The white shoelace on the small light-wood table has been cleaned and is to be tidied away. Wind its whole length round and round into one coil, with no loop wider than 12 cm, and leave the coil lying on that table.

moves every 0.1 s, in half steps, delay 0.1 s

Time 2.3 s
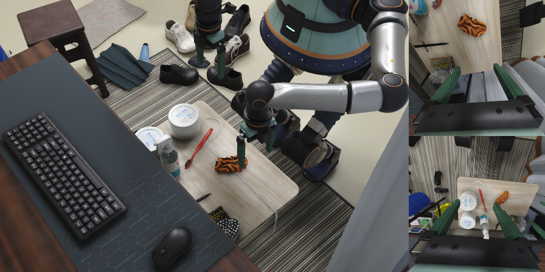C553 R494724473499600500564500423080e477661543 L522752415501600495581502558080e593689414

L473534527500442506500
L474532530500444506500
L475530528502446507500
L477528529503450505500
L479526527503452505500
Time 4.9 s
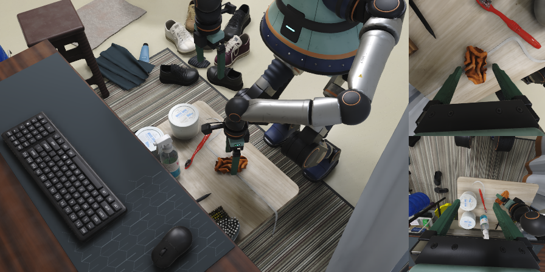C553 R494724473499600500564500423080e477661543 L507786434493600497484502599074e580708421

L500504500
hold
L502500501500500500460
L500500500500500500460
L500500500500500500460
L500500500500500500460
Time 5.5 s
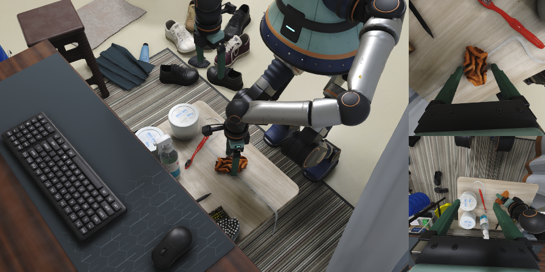C553 R494724473499600500564500423080e477661543 L507787434493600497484502599065e579708421

L500500500500500500468
hold
hold
hold
hold
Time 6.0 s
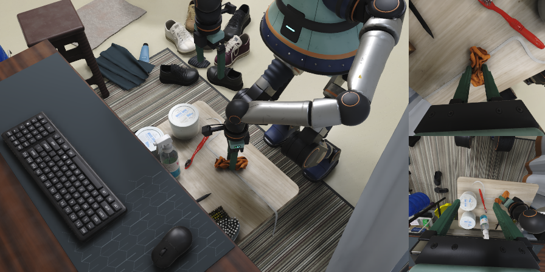C553 R494724473499600500564500423080e477661543 L507787434493600496484502599024e579708421

hold
hold
hold
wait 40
R493500508 L500482500
R484500520 L501464502
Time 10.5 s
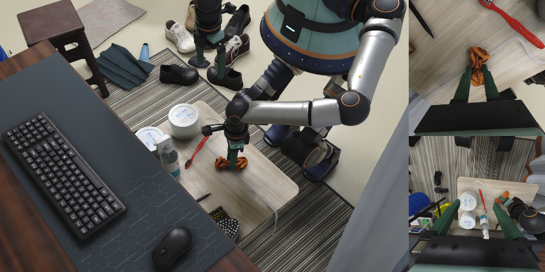C553 R494724473499600500564500423080e477661543 L507787434493600497484502599024e579708421

R471500535 L505460506501504498500
R460500549 L511470512501510496500
R451500560 L521482521502518494500
R442500570 L527492527502526492500
R438500575e478504581 L526504524502526492500
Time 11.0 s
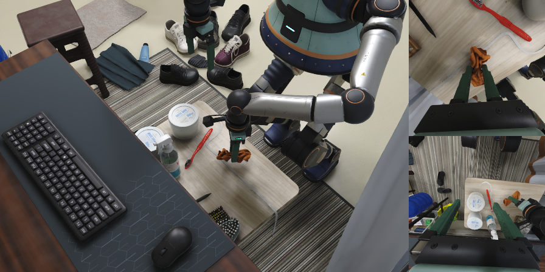C553 R485724484499600499564500423080e471662555 L510779436495600498492502600024e581705419

R437500577e482508580 L519512520502520494500
R437500577e487512580 L513524512
R439500574e490514574 L507534506501504498500
R445500565e496512563 L502532501
R454500555 L500524500500500500538
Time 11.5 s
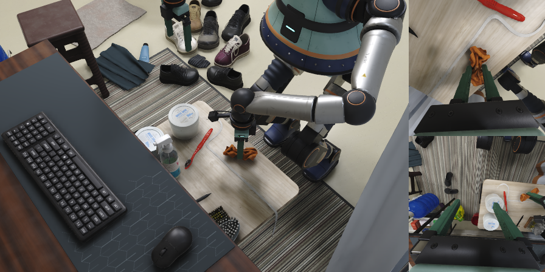C553 R468724504499600499564500423080e467665576 L515783441499600499507501600024e582706419

R467500540
R480500525
R490500512 L500500500
hold
hold
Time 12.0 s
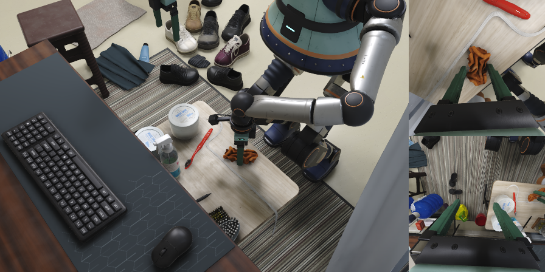C553 R461724514499600499564500423080e467667585 L515787441499600499507501600056e581708420

hold
L500478500
L499456502500500500497
L492440514500498500500
L485442531500494500490
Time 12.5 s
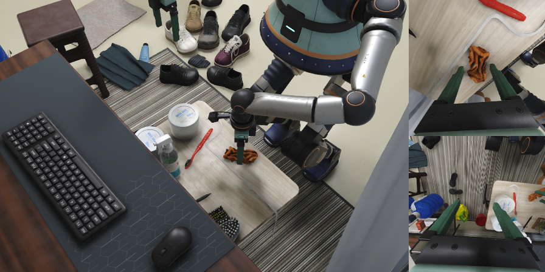C553 R461724514499600500564500423080e467667585 L515783441499600499507501600062e582706419

L472462559500488500500
L461490582501484498490
L456506593501482498500
L456508591502482501490
L456506593502482501500
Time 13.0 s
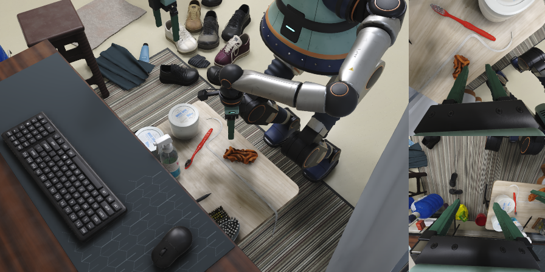C553 R461724514499600500564500423080e467667585 L507774458500600499495501600040e570704425

L457508589500484500492
L460508584500486500500
L467506569500486500500
L475502549501490502500
L486502527501494502500
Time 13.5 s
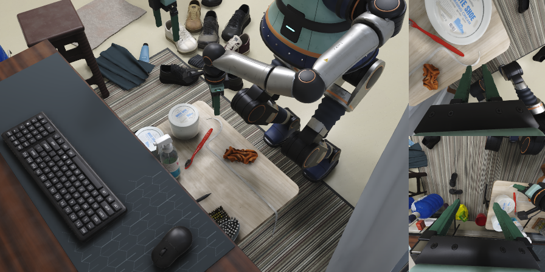C553 R461723514499600500564500423080e467667585 L496776480500600500480500598024e554707440

L495502511
L498500506500500500500
hold
hold
L494516492500500500496
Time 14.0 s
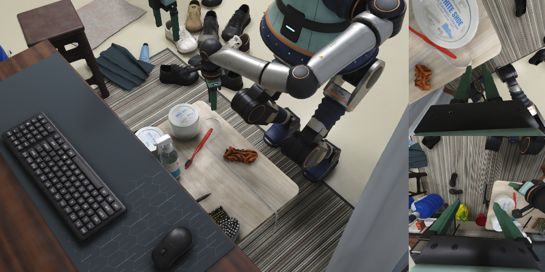C553 R461723514499600500564500423080e467667585 L494776484500600500478500598024e552707443

L490530485500500500494
L488536484499500502500
L488534486
L490528491
L495522494
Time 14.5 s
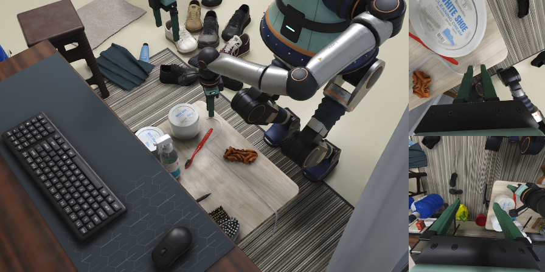C553 R461723514499600500564500423080e467667585 L492783481499600500478500598018e552711444

L499516498
L500516500
L500514500
L500512500
hold
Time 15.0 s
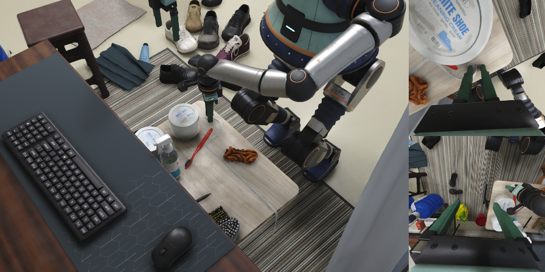C553 R461724514499600500564500423080e467667585 L491788481499600500478500598018e552713445

L500506500
hold
hold
L500504500500500500482
L500502500
hold
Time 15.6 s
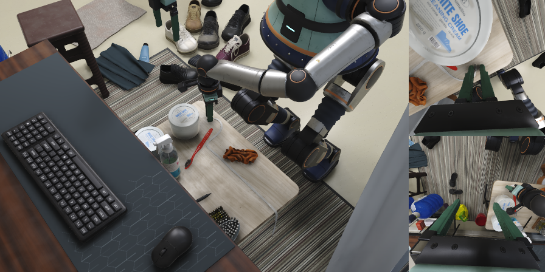C553 R461724514499600500564500423080e467667585 L491788481499600500478500598009e552713445

R500500500
hold
L501500498
L497492495500506500500
L493480489500512500500
L488466486499518502500
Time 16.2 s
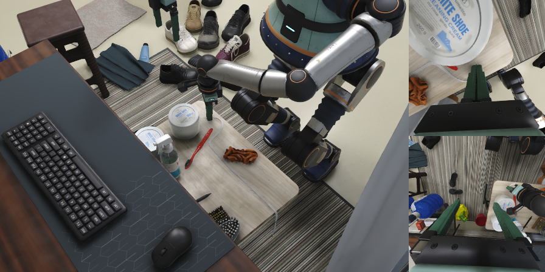C553 R461724514499600500564500423080e467667585 L491788481499600500479500598001e552713445

L486458483499522502500
L485448479499528502500
L487442475499532502500
L489438474497534503500
L491438472497536503500
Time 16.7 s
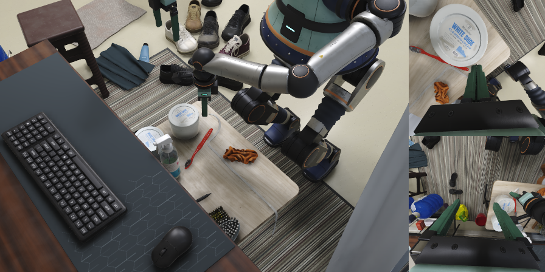C553 R461724514499600500564500423080e467667585 L487776475497600500502500600001e552706442

L494438471498536501500
L498440472498538501500
L502440473498538501500
L504440472498536501500
L507442471497536503500
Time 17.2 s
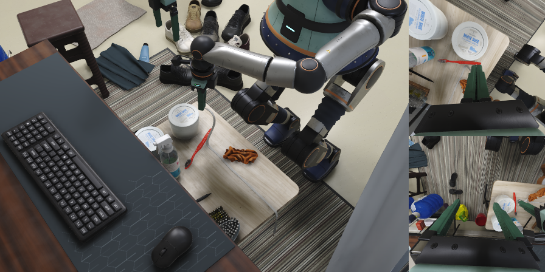C553 R461724514499600500564500423080e467667585 L486761468494600499533503594001e554697437

L509442471497536503500
L510442472496536501500
L510442472496536501500
L513442470495536503500
L515444471495536503500
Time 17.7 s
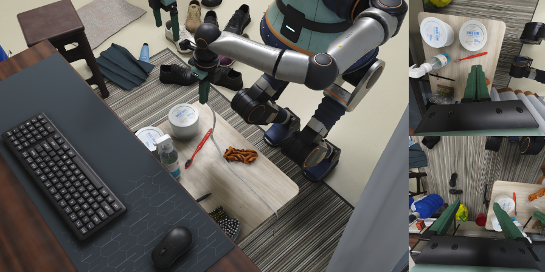C553 R461724514499600500564500423080e467667585 L488743460492600498565507576001e559688433

L514444473495536503500
L515442471493536502500
L515442471493536504500
L517442472493536504500
L517444472491536503500
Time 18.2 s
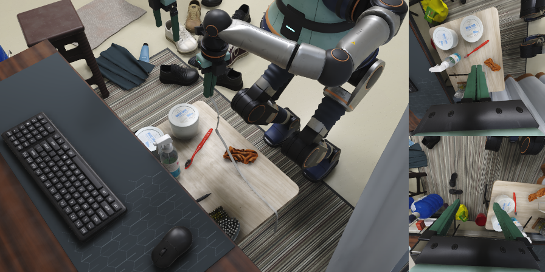C553 R461724514499600500564500423080e467667585 L492728452487599496586513549001e566681428

L517442470490534505500
L517442472490534505500
L519442470488534505500
L519442472488534505500
L519442472486534506500
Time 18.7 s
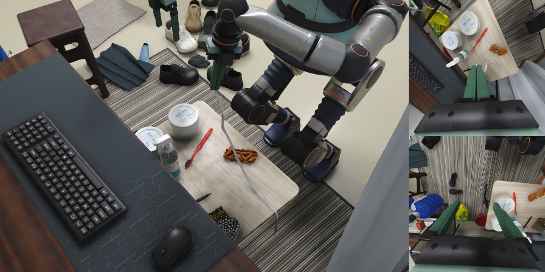C553 R461724514499600500564500423080e467667585 L497712444480598492596521517001e573674425

L519442472486532506500
L519440470483532508500
L521440471481532507500
L521438471481530507500
L521440471481528507500
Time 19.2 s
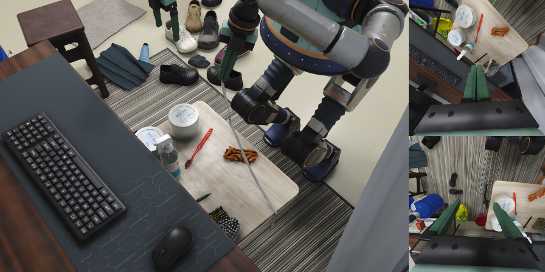C553 R461724514499600500564500423080e467667585 L501697437471595487595527487001e581669422

L521438471479528506500
L522436469475528507500
L520434468475526507500
L521434471473524507500
L520434468472522509500
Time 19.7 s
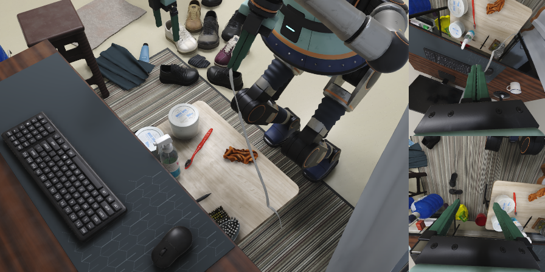C553 R461724514499600500564500423080e467667585 L507679428459588477584527454001e589663421

L520434468471522508500
L518434466471520508500
L514434467468516509500
L511436464469512512500
L504442466471510512500
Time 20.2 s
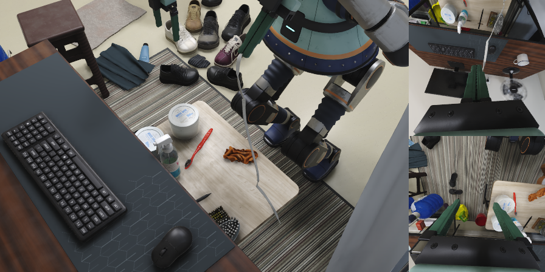C553 R461724514499600500564500423080e467667585 L512661419447576463572517432001e597659421

L500450465471508512500e523492501
L493456467475506513500
L486466469480502513500
L479476471483500514500
L474484476486500512500
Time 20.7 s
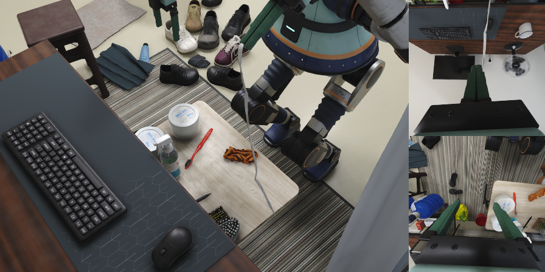C553 R461724514499600500564500423080e467667585 L511648409436559451565508425001e602658421

L475490478490500514500
L478494483492500512500
L483496487495498509500
L488498490496498505500
L493498496499500504500
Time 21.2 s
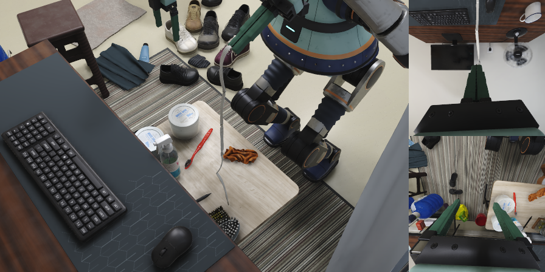C553 R461724514499600500564500423080e467667585 L505645404430547445565508424001e601660420

hold
L500500500
hold
hold
hold
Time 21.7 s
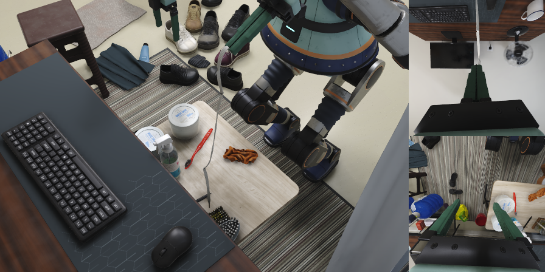C553 R461724514499600500564500423080e467667585 L504645404430545445565509424001e601661420

hold
hold
hold
hold
hold
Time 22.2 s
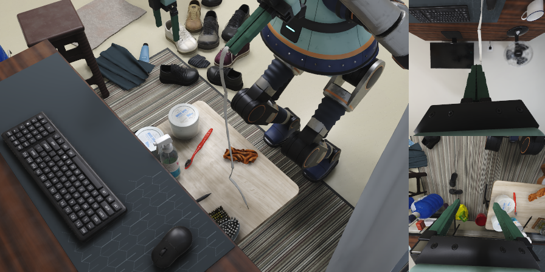C553 R461724514499600500564500423080e467667585 L504645404430545445565509424001e601661420

hold
hold
hold
hold
hold
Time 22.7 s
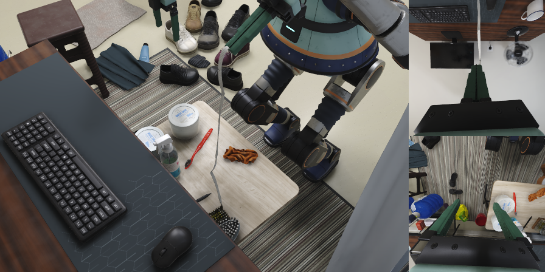C553 R461724514499600500564500423080e467667585 L504645404430545445565509424001e601661420

hold
hold
hold
hold
hold
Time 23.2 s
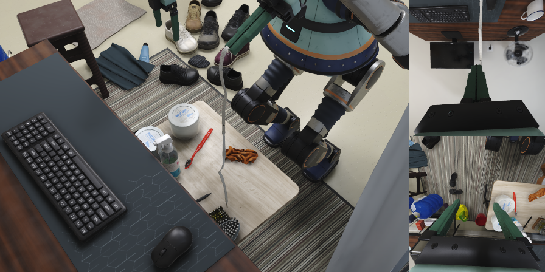C553 R461724514499600500564500423080e467667585 L504645404430545445565509424001e601661420

hold
hold
hold
hold
hold
